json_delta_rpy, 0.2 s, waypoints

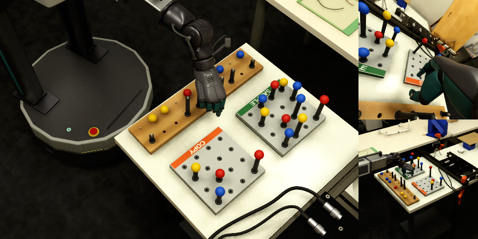R 738 -111 106, 1 0 -100, 82 -58 1, 21, tips 15 19 122, 15 75 123, 6 36 87, -9 31 78, -18 32 70. Base. Camera 1087 -784 1239, -31 43 -85, 82 57 -1

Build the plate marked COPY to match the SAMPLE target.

{"arm": {"position": {"x": -30.3, "y": 40.8, "z": -2.0}, "rotation": {"roll": 0.3, "pitch": 0.3, "yaw": 0.1}, "thumb": {"thumb_x": 0.1, "thumb_y": -0.7, "thumb_z": -0.1}, "index": {"index_x": -0.1, "index_y": -0.1, "index_z": 0.0}, "middle": {"middle_x": -0.1, "middle_y": -0.1, "middle_z": -0.4}, "ring": {"ring_x": 0.2, "ring_y": -0.4, "ring_z": -0.5}, "little": {"little_x": 0.2, "little_y": 0.1, "little_z": 0.2}}, "base": {"forward": -0.1, "left": -0.1, "turn_left": 0.0}}
